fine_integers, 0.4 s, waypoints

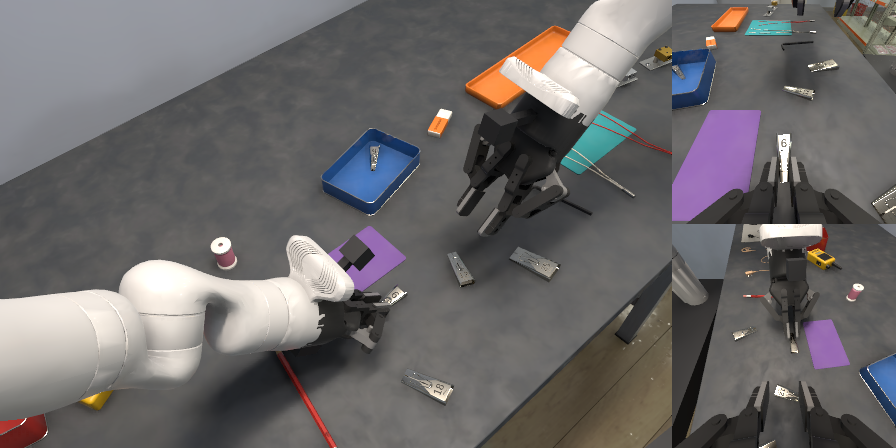R 440 -69 130, 0 62 -79, 100 0 0, 32. L 459 83 26, 8 -71 -70, -99 -12 0, 11. Camera 146 272 640, 57 -28 -77, -52 -85 -8
44025,-6893,13025,-18438,-18359,-6366,3164,45903,8312,2569,18715,-16564,7858,1132

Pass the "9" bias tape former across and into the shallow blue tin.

44025,-6894,13026,-18438,-18360,-6366,3163,45688,7654,7273,18428,-16862,7753,849
